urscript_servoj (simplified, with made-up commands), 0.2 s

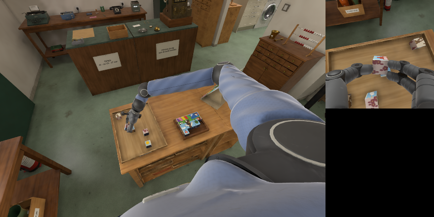R joints 64 41 -93 102 -48 -17 161, 716 -68 111, 15 40 -91, 93 -37 -1, 32, tips 0 -27 158, 15 27 160, -15 27 160. Torso joints 908. Base. Head -28 50. Camera 126 -43 959, 56 -30 -77, -47 -88 0
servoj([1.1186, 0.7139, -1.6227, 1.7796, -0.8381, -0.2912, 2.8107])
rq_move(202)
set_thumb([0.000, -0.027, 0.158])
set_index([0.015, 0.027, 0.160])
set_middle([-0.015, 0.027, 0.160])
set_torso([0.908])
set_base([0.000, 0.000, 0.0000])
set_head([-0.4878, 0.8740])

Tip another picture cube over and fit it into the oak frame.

servoj([0.9813, 0.8415, -1.5595, 1.7839, -0.5083, -0.2177, 2.6611])
rq_move(226)
set_thumb([0.000, -0.022, 0.156])
set_index([0.015, 0.023, 0.159])
set_middle([-0.015, 0.023, 0.158])
set_head([-0.4866, 0.8739])
